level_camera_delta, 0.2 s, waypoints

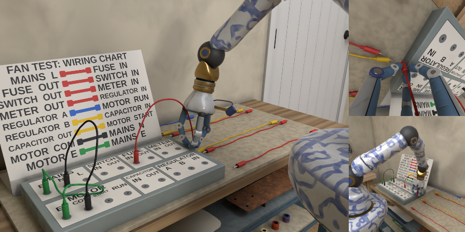R 49 395 884, -21 96 -18, -76 -27 -59, 14, tips 0 -20 149, 12 7 146, -10 5 146. Base. Camera 461, 0 34 94, 100 0 0

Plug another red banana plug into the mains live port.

R508490506500500501486t500518492i489494493m513493492 B500500500
